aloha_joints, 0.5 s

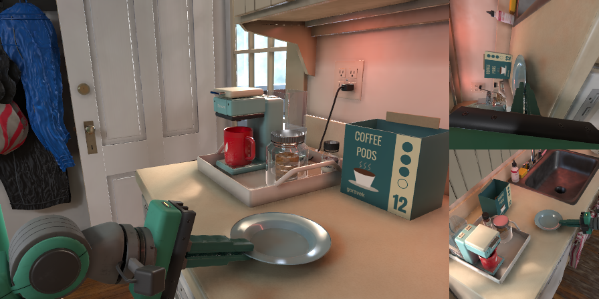R joints 15 52 -96 120 -131 33 -85, 302 582 29, -16 93 -33, 6 -33 -94, 4. Camera 700 381 318, -88 39 -27, 41 91 -3
[0.266, 0.905, -1.682, 2.098, -2.289, 0.579, -1.484, 0.03]

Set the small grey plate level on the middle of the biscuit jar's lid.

[0.217, 0.945, -1.593, 2.144, -2.263, 0.634, -1.429, 0.00]
